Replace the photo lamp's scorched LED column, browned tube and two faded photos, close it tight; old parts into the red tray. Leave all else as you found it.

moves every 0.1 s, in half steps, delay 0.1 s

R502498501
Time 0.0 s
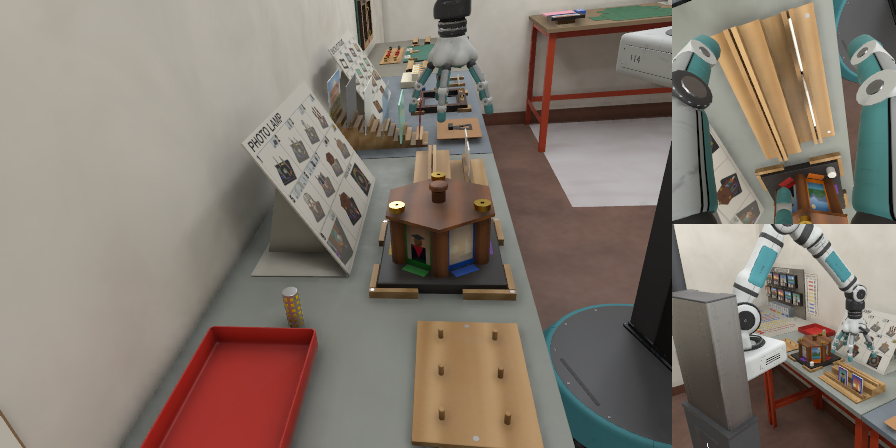C529 R558576518500600500514500401158t500410647i585472647m553573647r447573647l415472647e626442493

R502496501t500504500i496501500m498497500r502497500l504501500
R503492500t500507500i493502500m496494500r504494500l507502500
R503490500t500510500i491503500m494492500r506492500l509503500
R503490500t500510500i490503500m494492500r506492500l510503500
R502490501t500509500i490503500m494491500r506491500l510503500
R502490501t500506500i490504500m494491500r506491500l510504500
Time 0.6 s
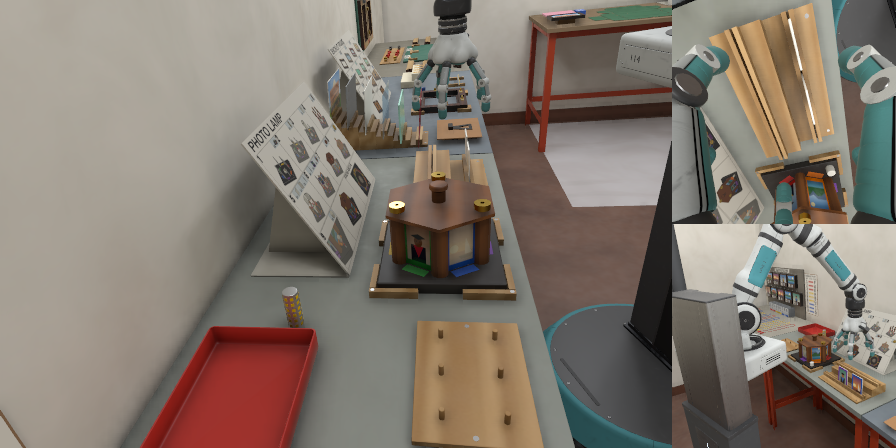C529 R558575518500600500514500401143t500421647i576475647m547564647r453564647l424475647e627442493

R503490500t500505500i490504500m494491500r506491500l510504500
R503490500t500505500i490504500m493491500r507491500l510504500
R503490500t500507500i490503500m493491500r507491500l510503500
R502490501t500507500i496501500m497497500r503497500l504501500
R502490501t500508500i496501500m498497500r502497500l504501500
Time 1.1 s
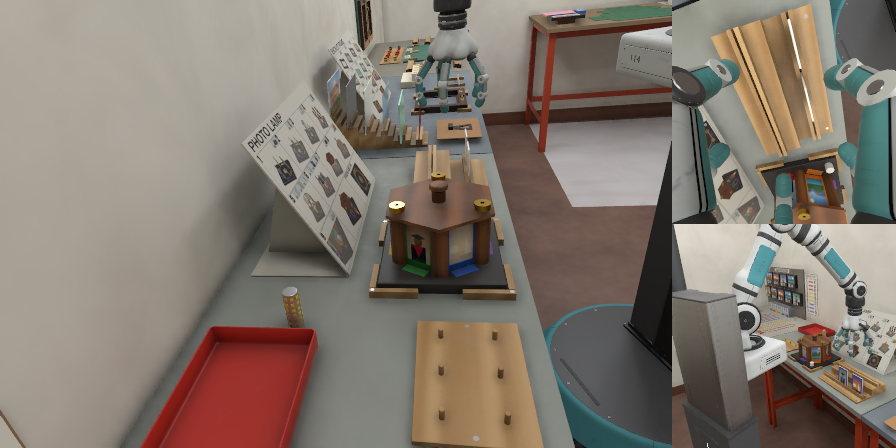C529 R558572518500600500514500401115t500431647i561481647m537551647r463551647l439481647e629441492

R502490501t500508500i496501500m498498500r502498500l504501500
R503490500t500502500i491503499m494492499r506492499l509503499
R503490500t500517498i470510494m481474494r519474494l530510494
R503490500t500499500i500500499m500500499r500500499l500500499
R502490501t500501500i507498501m505506501r495506501l493498501
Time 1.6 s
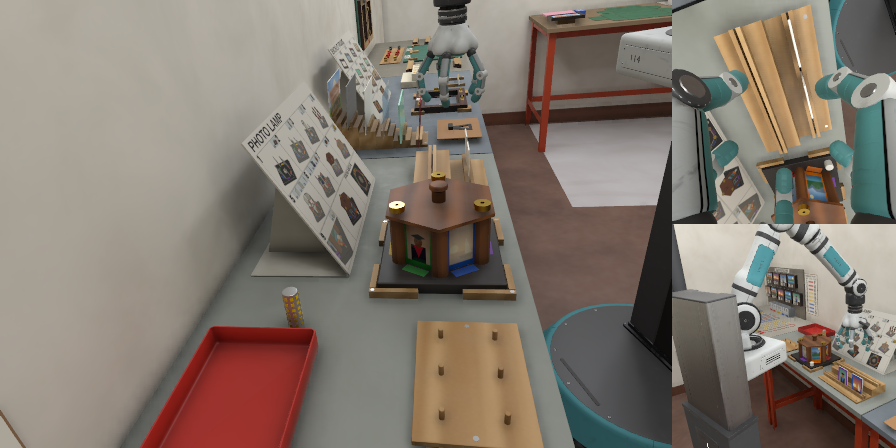C529 R558570518500600500514500401090t500441647i548484646m529541646r471541646l452484646e630440492

R502490501t500501500i509497502m506508502r494508502l491497502
R502490501t500502500i505498501m503504501r497504501l495498501
R502490501t500499500i504499500m502503500r498503500l496499500
R503490500
R503490500i503499500l497499500
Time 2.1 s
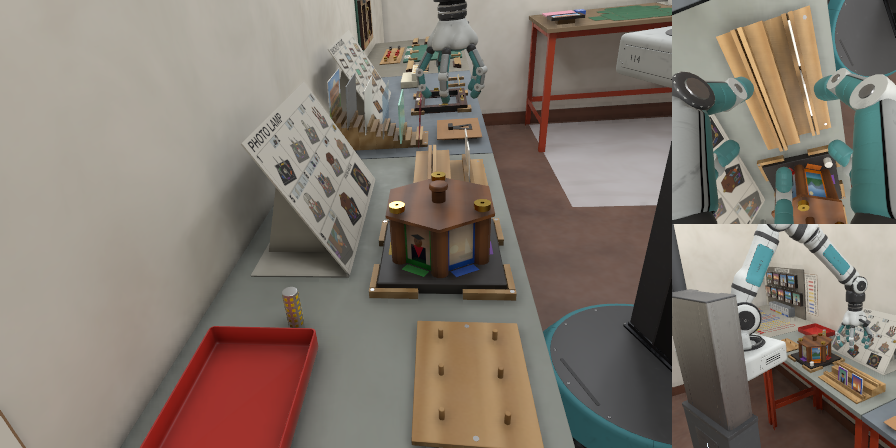C529 R558568518500600500514500401094t500445647i552483647m532544647r468544647l448483647e631439491

R503490500
hold
hold
R502498501
hold
hold
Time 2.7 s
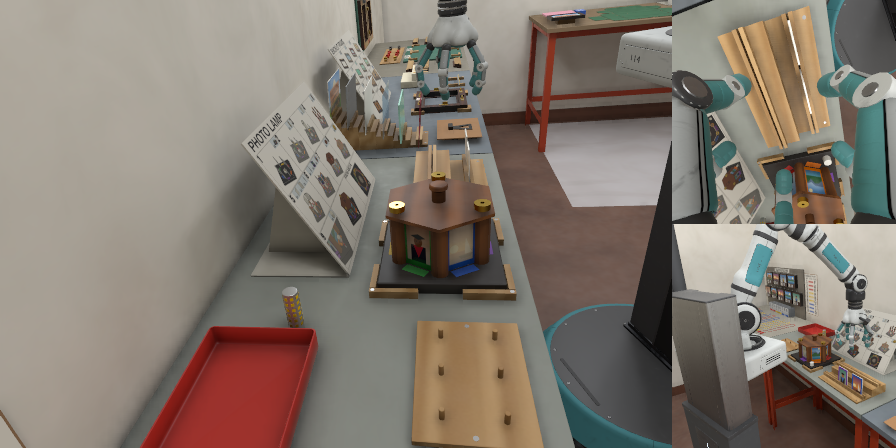C529 R558566518500600500514500401099t500442647i555482647m534546647r466546647l445482647e632439491

R504496501
hold
hold
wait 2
B503504500
B507511500
